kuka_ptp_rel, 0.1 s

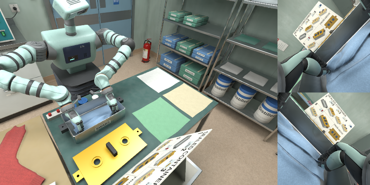R joints 97 71 -97 109 -160 58 -107, 618 -225 867, 22 1 -98, 98 1 22, 0, tips 11 32 103, 18 41 105, 3 45 103. L joints 110 28 -101 88 68 -77 126, 620 -29 869, 23 0 -97, -97 -1 -23, 0, tips 13 -32 105, 17 -42 105, 3 -40 106. Torso joints 171. Base. Camera 1123 -320 1517, -56 52 -65, 64 76 6

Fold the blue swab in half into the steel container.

R: PTP_REL {A1 0.66, A2 0.12, A3 -0.34, A4 -0.02, A5 3.01, A6 -0.01, A7 -1.77}
L: PTP_REL {A1 0.10, A2 0.03, A3 0.20, A4 -0.11, A5 1.34, A6 0.06, A7 -0.93}
